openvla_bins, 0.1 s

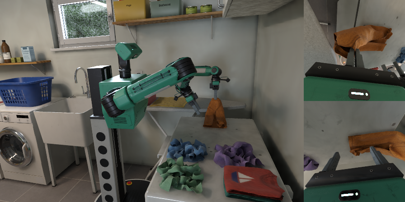R 309 63 1380, 54 83 12, 23 -28 93, 88. L 483 -21 1577, -5 99 -10, -28 -11 -95, 4. Base. Camera 551, -6 -96 -26

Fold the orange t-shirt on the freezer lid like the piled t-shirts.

126 126 130 129 128 130 221 129 126 128 128 128 128 6 128 128 128
